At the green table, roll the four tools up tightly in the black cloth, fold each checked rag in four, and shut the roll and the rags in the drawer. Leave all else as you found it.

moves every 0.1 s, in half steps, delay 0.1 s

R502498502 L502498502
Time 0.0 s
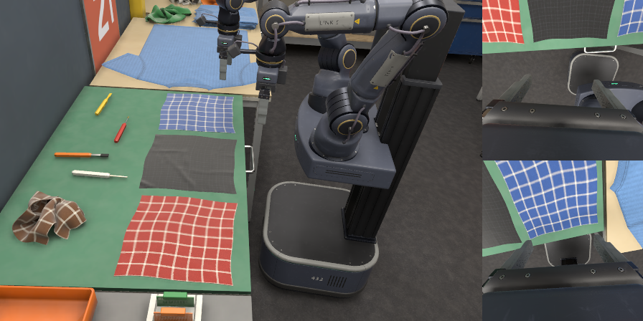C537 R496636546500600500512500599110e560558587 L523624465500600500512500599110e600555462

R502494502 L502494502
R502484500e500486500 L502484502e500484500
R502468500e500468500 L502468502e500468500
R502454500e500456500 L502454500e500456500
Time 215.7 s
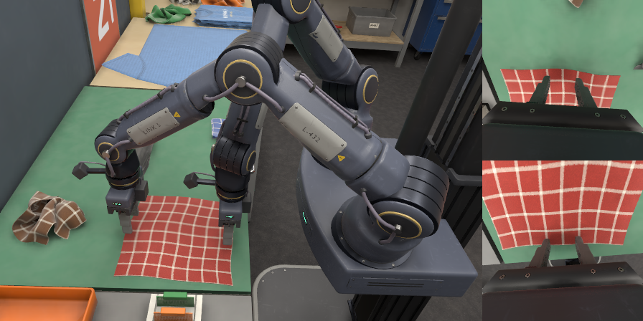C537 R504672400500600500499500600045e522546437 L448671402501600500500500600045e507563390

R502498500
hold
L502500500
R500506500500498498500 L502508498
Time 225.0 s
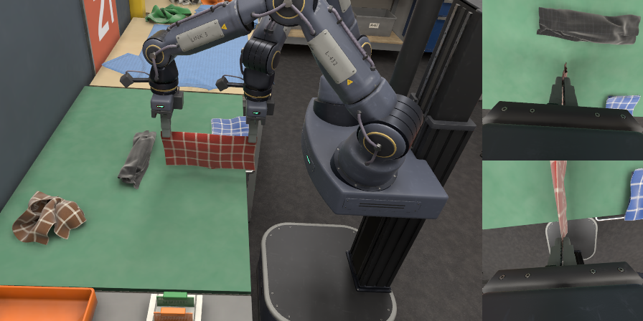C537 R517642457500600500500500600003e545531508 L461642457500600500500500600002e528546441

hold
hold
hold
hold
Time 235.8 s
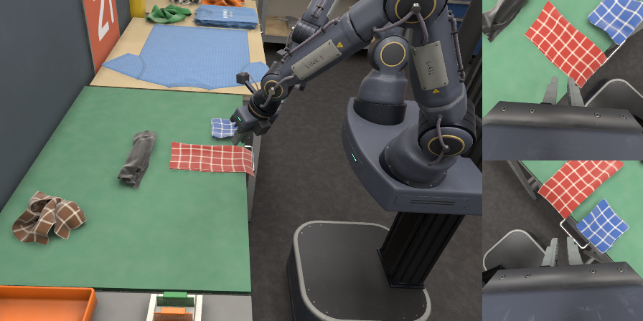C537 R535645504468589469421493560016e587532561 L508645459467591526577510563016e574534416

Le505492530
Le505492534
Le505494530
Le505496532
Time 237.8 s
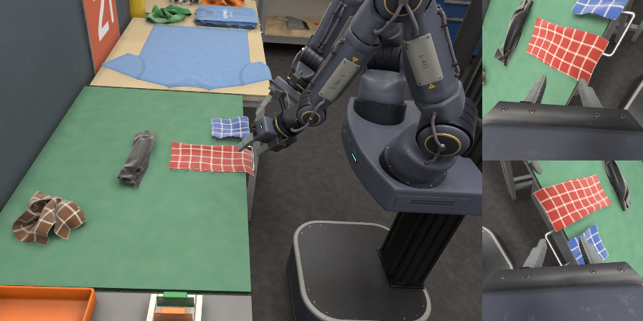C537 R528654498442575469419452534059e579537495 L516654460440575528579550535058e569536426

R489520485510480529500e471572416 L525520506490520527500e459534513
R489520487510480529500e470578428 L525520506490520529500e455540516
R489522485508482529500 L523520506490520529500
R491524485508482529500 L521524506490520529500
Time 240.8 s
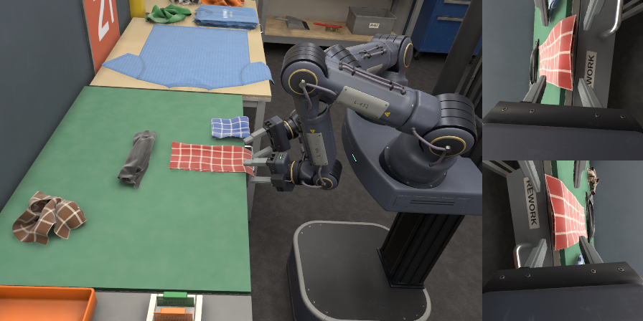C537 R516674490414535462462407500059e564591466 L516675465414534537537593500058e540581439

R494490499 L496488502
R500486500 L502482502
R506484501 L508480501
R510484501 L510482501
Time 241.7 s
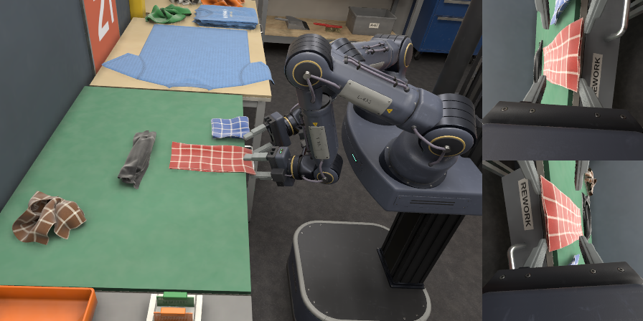C537 R517671489414535462462407500059e565587466 L517671465414535537537593500058e541577439

R502500500500500500460 L502500500500500500460
R502500502500500500460 L502500500500500500460
hold
R500500500500500502460 L502498500500500500460
R502500500500500502461 L502498502500500500462
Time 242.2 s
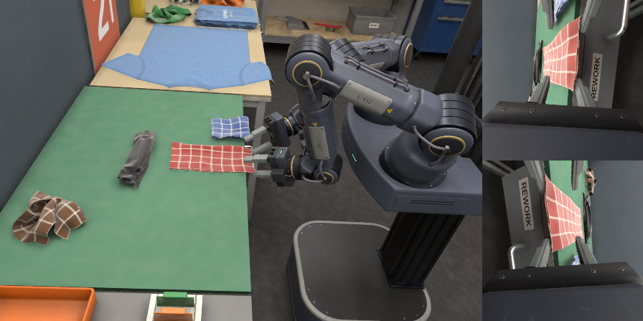C537 R517671490415535462462407500032e565588466 L517671465414535537537593500031e541577439

R502498500500500500500
hold
hold
L500500500
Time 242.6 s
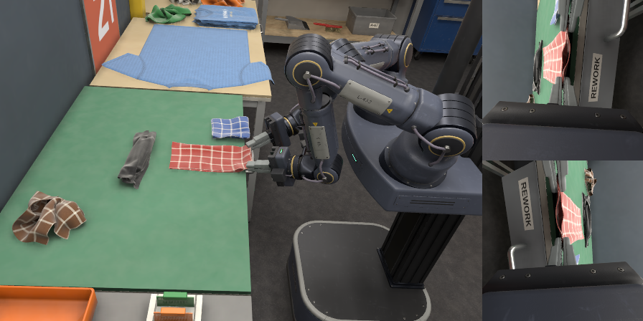C537 R517671489414535462463407500003e565588466 L517671466414535537538593500003e541577439

hold
R502500502
R502502502 L502500500
hold
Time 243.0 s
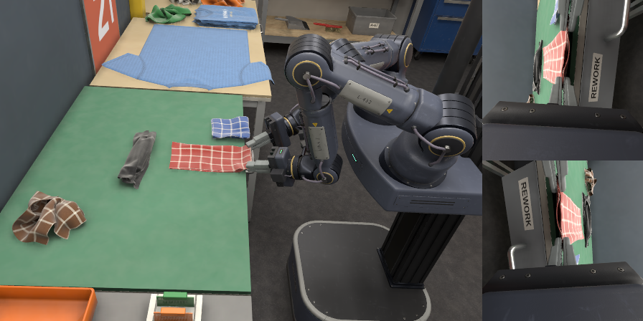C537 R517671489414535462463407500003e565588466 L517671465414535537538593500003e541577439

R500502500 L502502500
hold
hold
L502498502
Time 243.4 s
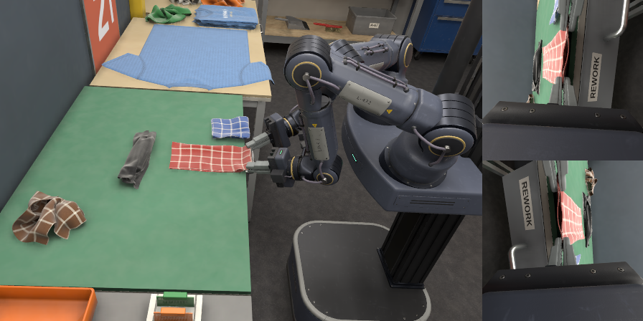C537 R517672489414535462463407500003e565588466 L517671465414535537538593500003e541578439

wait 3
R512488501501500486500 L512488501499500486500
R524476500499500470500 L524478500499500470500
R532470501501500462500 L530470501501500462500
R534472501501500462500 L532474501501500462500
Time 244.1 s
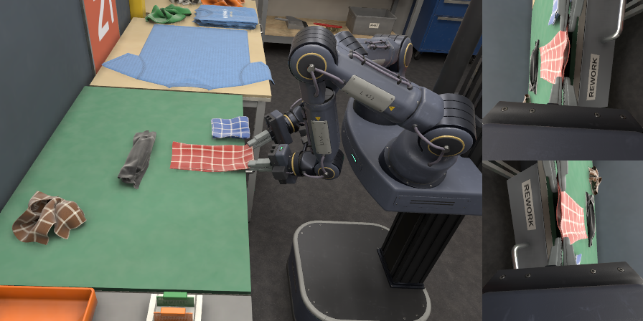C537 R519669489420545462451413500003e568575468 L520669465419546536549587500003e546565436

R534472501501500462500e533396533 L534474501501500462500
R534472501501500460500e536396543 L536474501499500462500
R536474501501500462500e535398555 L534472501499500462500
R536474501501500460500e532398572 L536472501501500460500
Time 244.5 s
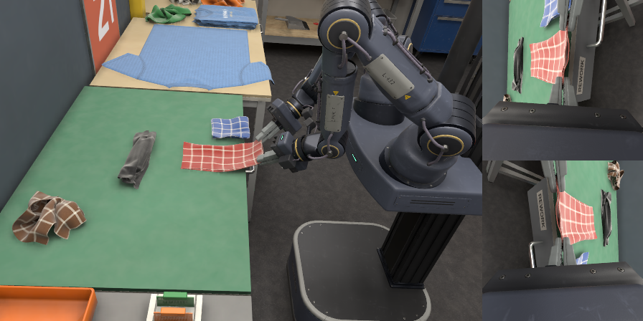C537 R526663489435566462429429500003e575554476 L526664466434565536570571501003e558547430

R538476501501500462500e531406582 L538474501501500462500
R538472501501500462500e530410596 L540474501501502462500
R542474502501500466500e526424600 L542476502499502464500
R544474500501498468500e525434606 L544474500499500466500
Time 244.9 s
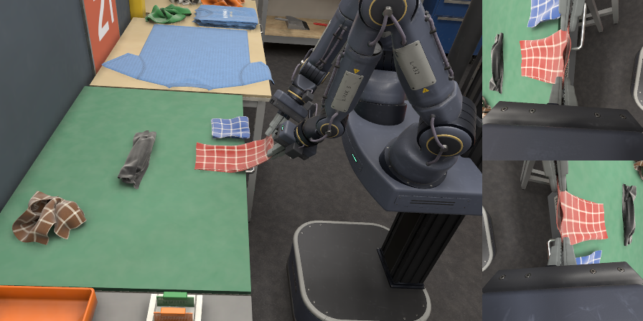C537 R534658490454580462413450500003e581536494 L534658465453580537587550501003e571535421

R548476502501498468500e521446611 L546474502499500468500
R542476502499500470500e517458605 L544476502502500472500
R526482502500500482500e510476571 L528484502500500482500
R510494501
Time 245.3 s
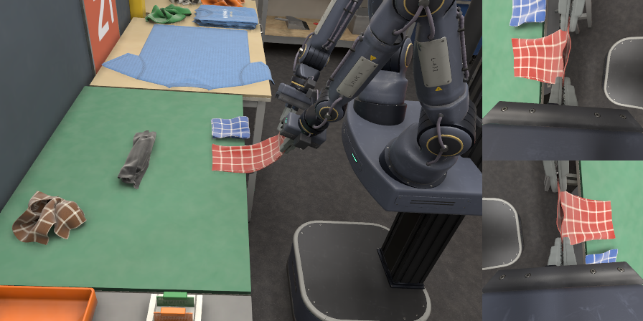C537 R542653490472588462405469500003e585527513 L542653466471588537595531501003e579531416

L502500500
hold
hold
hold
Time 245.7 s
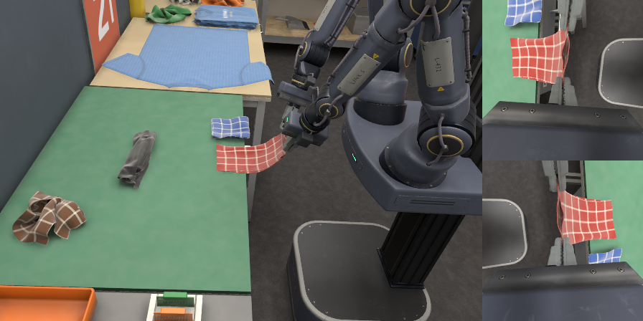C537 R543653490473589462404470499003e585527514 L543653466472589537595530501003e579531416

L502500500
hold
L502500500
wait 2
R488486501500500496500 L486486501502500496500
R472474502499500492500 L470474503501500492500
R460466503499500490500 L462466503501500490500
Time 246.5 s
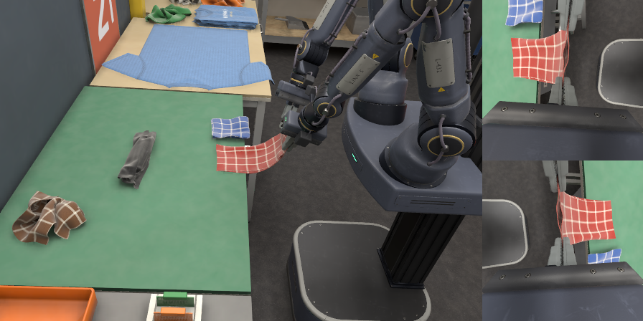C537 R540651490475589462404473499003e586527516 L540651466474589537596527501003e580531414

R462468503501500490500 L464466503501500490500
R462470501501500488500 L462468501501500488500
R460474499501500488500 L458472500499500488500
R458478500501502488500 L456478502499500488500
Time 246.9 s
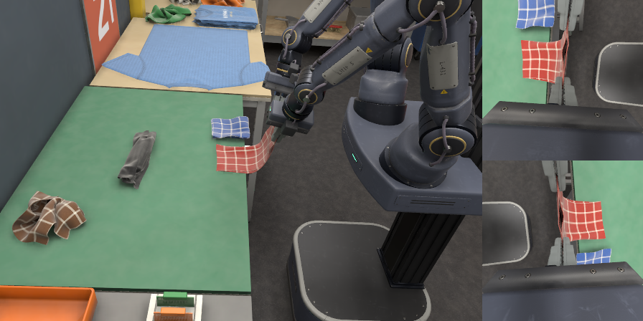C537 R531645490483591462402481499003e587527510 L531645466482591538598519501003e580531411

R456480502499502488500 L456480502501500488500
R456486502499500486500 L456486500501500486500
R454494500501500484500 L456492500501500484500
R454498500500500482500 L454500500500500482500
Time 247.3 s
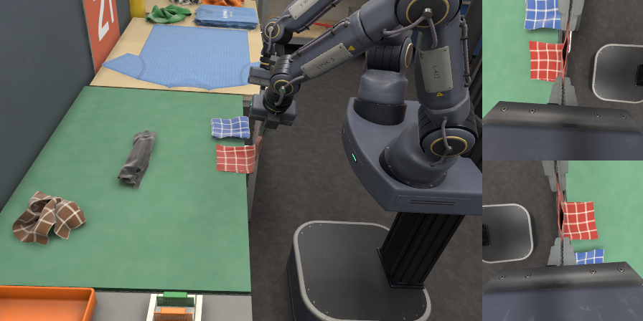C537 R522642490492592463400491499003e581532504 L522642466491592538600509501003e575534411

R454502500500500482500 L454504500500500482500
R456510500498500482500 L456510500500500482500
R460516499498500480500 L460516501500500480500
R460522499500500478500 L460520501500500478500e446546523
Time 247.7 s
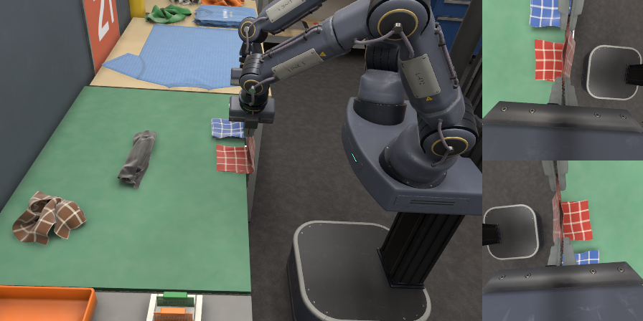C537 R512644490505593462400505499003e570541501 L512644466504592538600495501003e564542413

R462524499500500478500 L462524501500500478500
R468530501500500480500 L466530501500500480500
R470534501498500480500 L470536499500500480500
R474538500498500480500 L474538500500500480500
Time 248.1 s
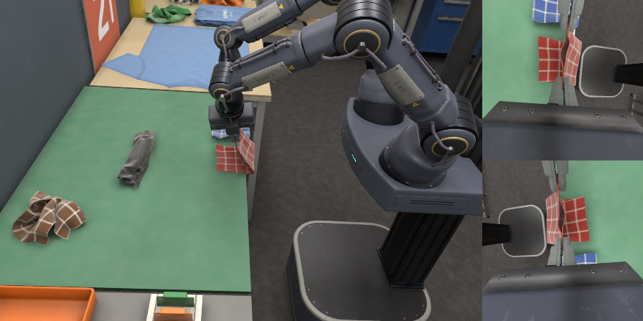C537 R505650490519591463402520499003e558553500 L505650466518591538598480501003e554553417

R476540500500500480500 L478538500500500480500
R480544500500500482500 L480542502500500480500
R482544500500500482500 L480544500500500482500
R484544499499502484500 L484546499499500484500
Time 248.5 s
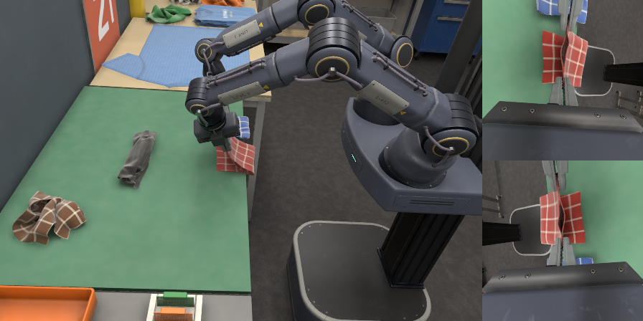C537 R500659490531587463406533499003e548567502 L500659466531587538594466500003e545567420

R486544501499500484500 L486546499499500486500
R490546501499500486500 L490548501499500486500
R492546501501500488500 L492546501501498488500
R496530500 L498528500501498492500
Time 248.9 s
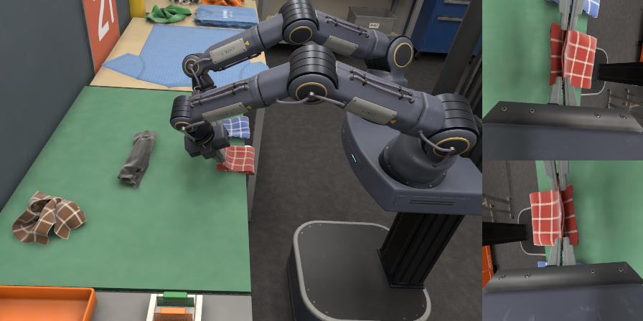C537 R497669490540584463410543499003e542580504 L497669466540584538590457501003e539580424

R502510500500500498500 L502510500500500498500
hold
hold
hold
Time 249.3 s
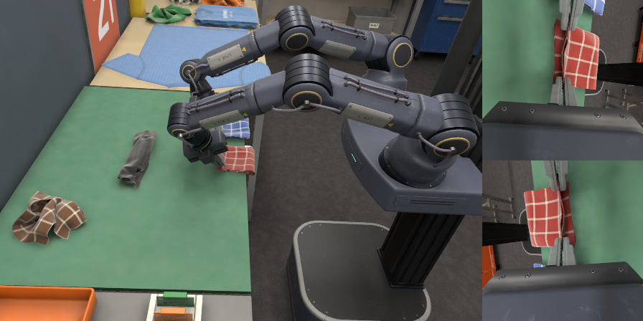C537 R497670490541583463410544499003e541582505 L497670466540583538590456501003e539582424

hold
R500498500 L500496500
hold
R500498502
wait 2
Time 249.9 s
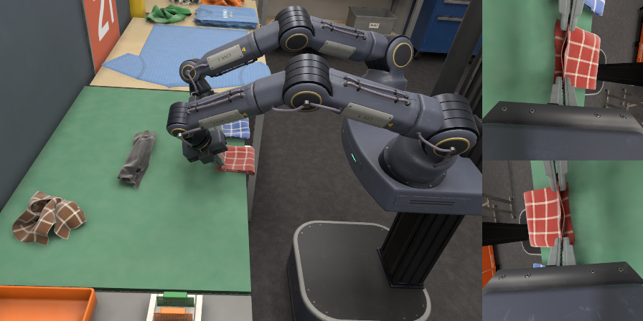C537 R497670490541583463410544499003e541582505 L497670466540583538590456501003e539582424

hold
R502498500500500500514 L502498502500500500514
hold
hold
hold
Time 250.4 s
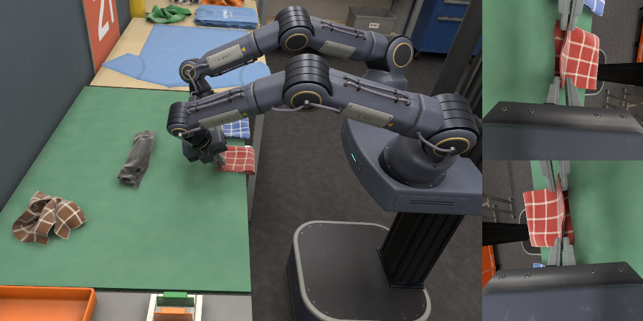C537 R497670490541583463410544499014e541582505 L497670466540583538590456501017e539582424

hold
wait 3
R494492502500500502500 L496490496500500502500
R482478505501500508500 L483476491499500508500
R475464510501500516500 L475464488497500514500
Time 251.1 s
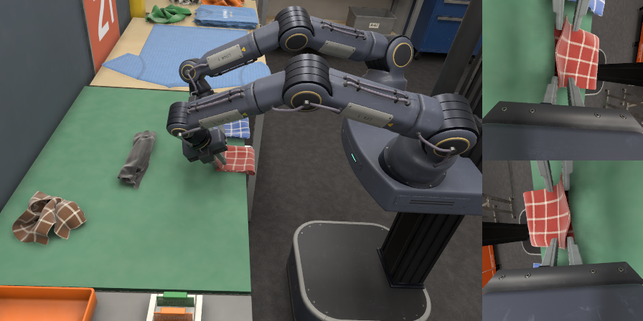C537 R496669490540584463410543499017e541582505 L496669466540584538590457501017e539581424

R475456512504498522500 L475458486496502522500
R481456516506500526500 L483456483494500525500
R487452517508502525500 L489452483492498525500
R494450519510506521500 L495452482490494521500
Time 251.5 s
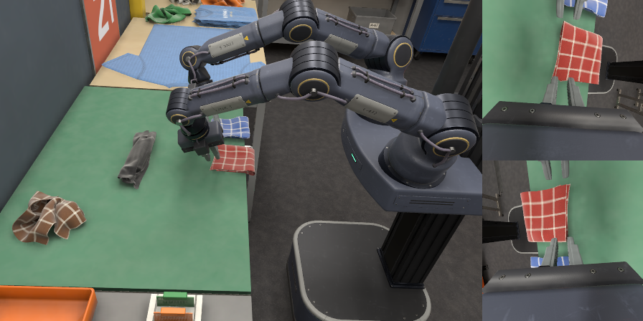C537 R491661493527590466404529500017e546571503 L491661462527590535596471502017e543570422

R498450518512508519500 L499452484488492519500
R502450518514510519500 L501450484487488517500
R503450518513512517500 L503450484487488517500
R502450518513512517500 L502448482485488517500
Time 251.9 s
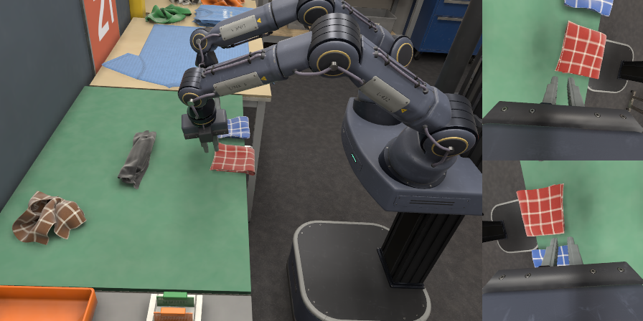C537 R490651497512595472401515508017e554559499 L490651459512595529598484510017e551556421

R502450518511512517500 L505450484485488517500
R503462514509510513500 L503462488489492513500
R503480508 L503480494495496506500
L502494498
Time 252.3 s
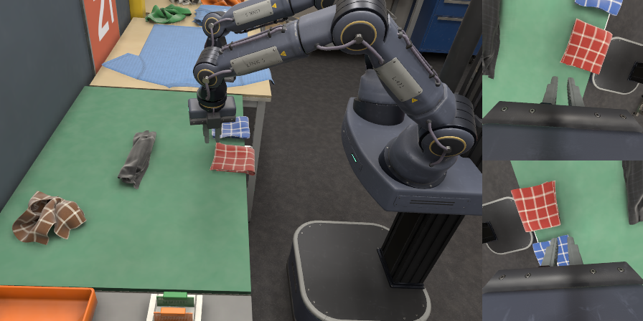C537 R490642500500598479401504516017e560552497 L491642456500598521598496518017e557548422

hold
R504498500
B501502500
B506508500
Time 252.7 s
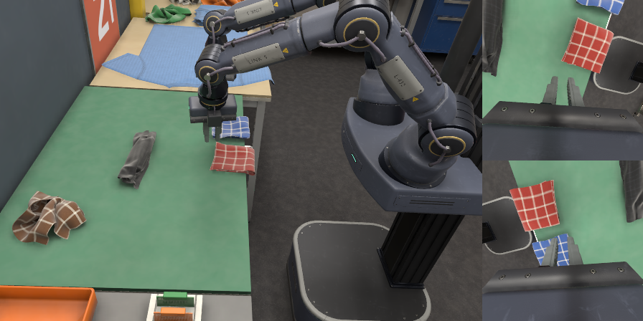C537 R490642500501598479401504516017e560552496 L491642456500598521598496518017e557548422

B512516500
B518525500
B524533500
B529540500
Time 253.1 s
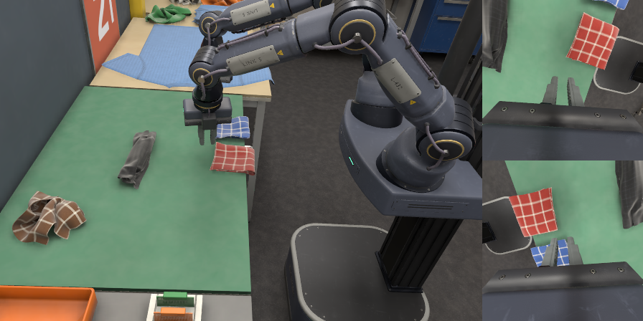C537 R485642492501598479401504516017e553552487 L485642449500598521598496518017e550548413

B534547499
B537552499
B540555500
B542558500
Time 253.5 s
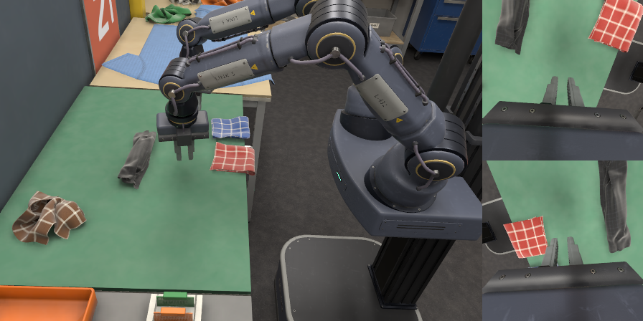C537 R471642473501598479401504516017e539552467 L472642429500598521598496518017e536548392

B542558500
B541558500
B540557500
B537552500
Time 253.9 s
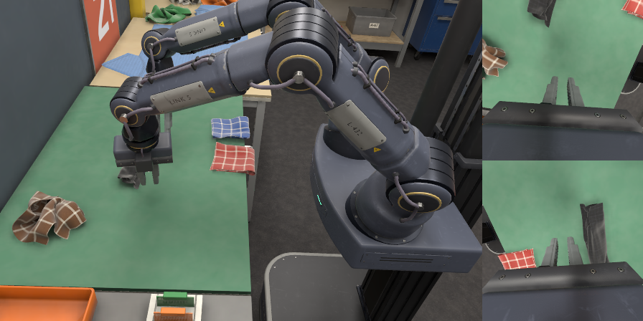C537 R454642449501598479401504516017e522552443 L455642405500598521598496518017e519548368

B535548500
B531542499
B526536499
B519527500
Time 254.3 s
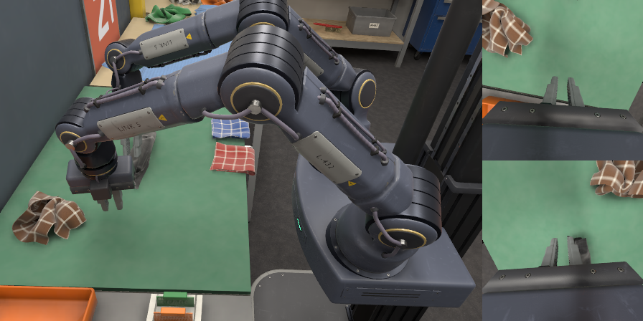C537 R441642430501598479401504517017e510552425 L441642386500598521598496518017e507548351

R502498504500500502500 B513518500
B507509500
hold
hold
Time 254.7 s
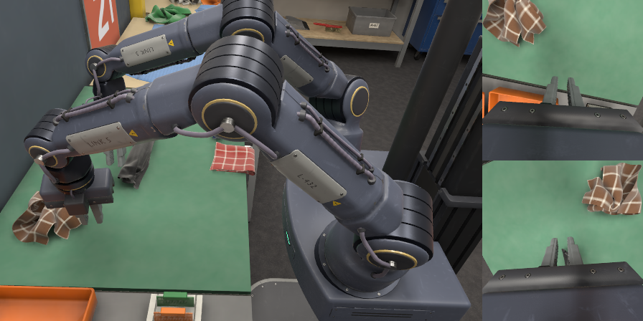C537 R436642423500598479401504517017e507552420 L437642379500598521598496518017e503548346

hold
hold
hold
hold
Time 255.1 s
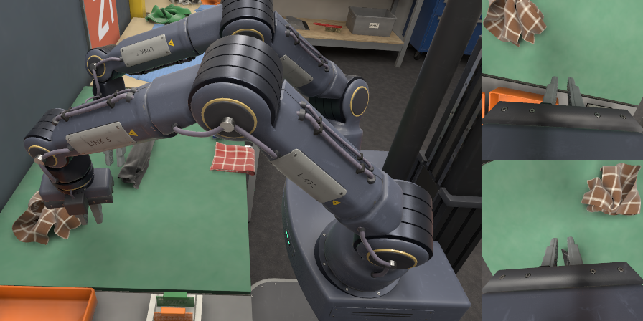C537 R436642424500598479401504517017e506552420 L437642380500598521598496518017e503548346

L501500460500490504500
L497504416501482506500
L495504390501476508500
L496504400501478508500
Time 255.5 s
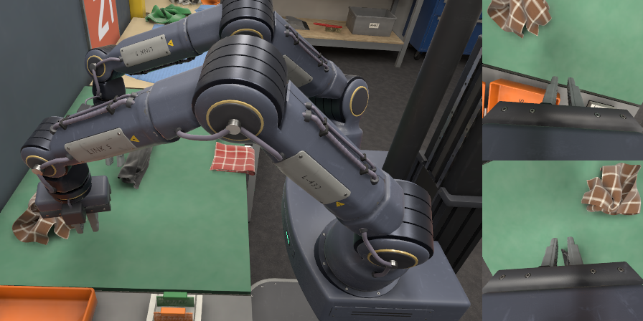C537 R436642424500598479401504517017e506552420 L436643369496598521597499526017e506546339

L499502436501486506500
L502500476500494502500
hold
hold
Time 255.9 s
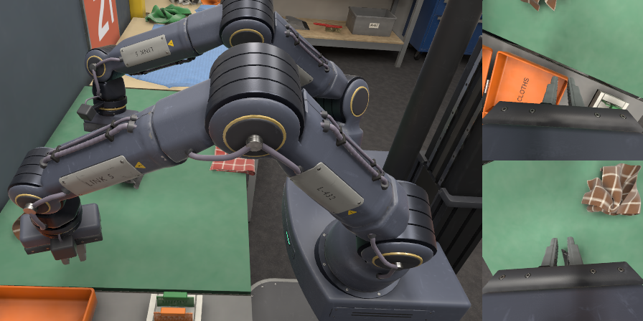C537 R436642424500598479401504517017e506552420 L436643358491597521594501534017e507545335

hold
hold
R500498500
R495500492496498504500
R486504481493498509500
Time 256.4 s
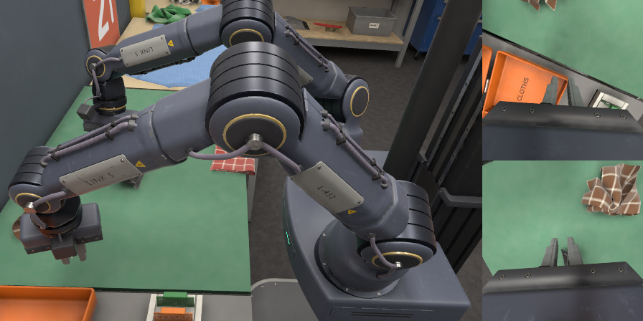C537 R436642423499598478401503516017e506552420 L436643358491597521594501534017e507545335

R477506466487496515500
R464506451480494522500
R453504440476494528500
R442498433473496532500
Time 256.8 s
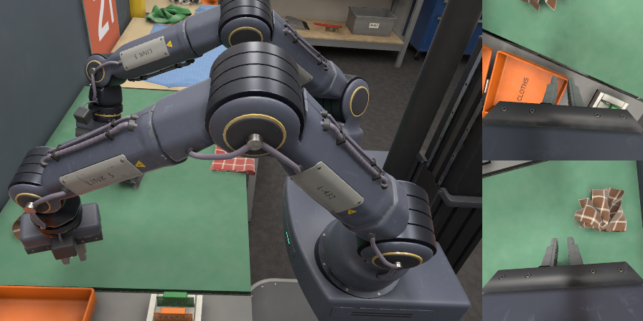C537 R429644414487593467401491513017e505553422 L436643358491597521594501534017e507545335

R436492427471500539500
R428486428471506543500
R424478434474512544500
R423474446475520542500
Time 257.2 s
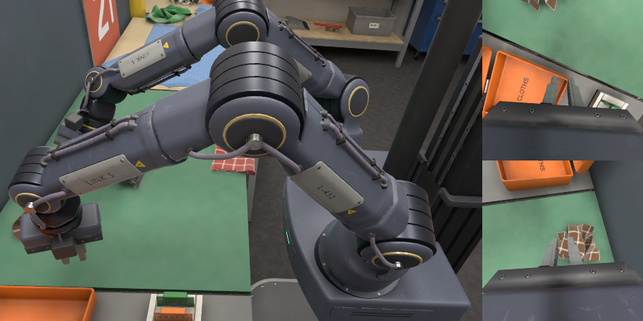C537 R414642399461578451408467520017e503553425 L436643358491597521594501534017e507545335

R427474462479528540500
R434478479485536533500e484506525
R448488498490542523500e484506529
R463502515495546512500e485508531
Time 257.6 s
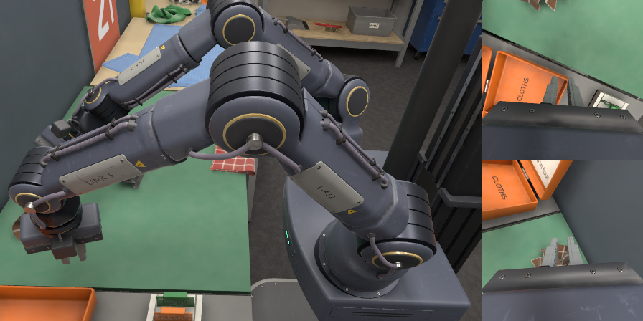C537 R400638394434561455425451544017e500554430 L436643358491597521594501534017e507545335

R479516532502550500500e486508529
R490524545505552488500e486510523
R500528550504552480500e485514515
R508532544502552472500e485520509
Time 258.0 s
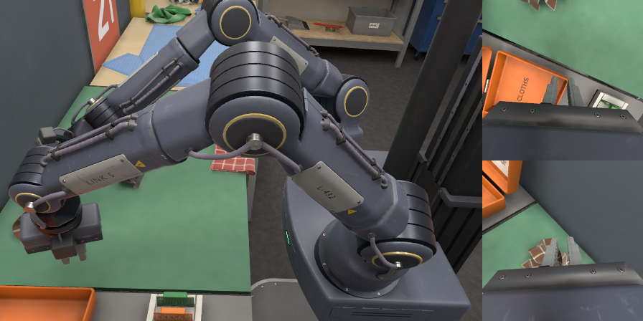C537 R397643402427566482442454567017e498556435 L436643358491597521594501534017e507545335

R511530533495556468500e482526503
R514526521487558467500e480532500
R519524512483558465500e480536496
R526522502481552465500
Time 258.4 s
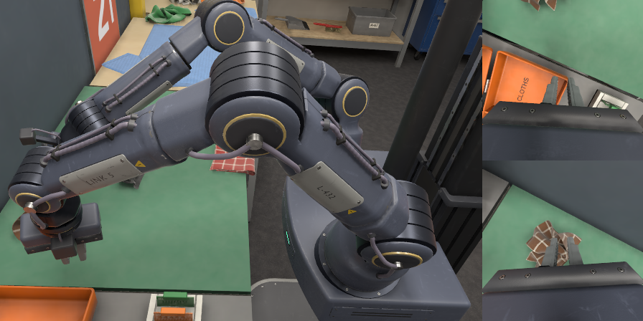C537 R399649407442581504465471589017e494561435 L436643358491597521594501534017e507545335

R535520491481544465500
R541516485481538465500
R543512480483532467500
R540508479485526469500
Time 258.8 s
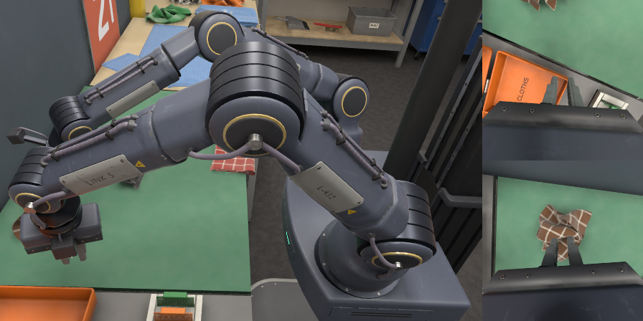C537 R407653404465593506487489599017e491567434 L436643358491597521594501534017e507545335

R538504479486522473500
R531502481488516479500
R523500486491510485500e495514492
R515498491495506490500
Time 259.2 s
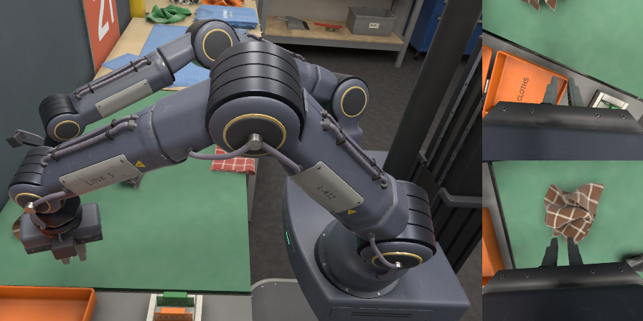C537 R413654399481598501498499600017e490570434 L436643358491597521594501534017e507545335

R510498497498502496500
hold
hold
hold
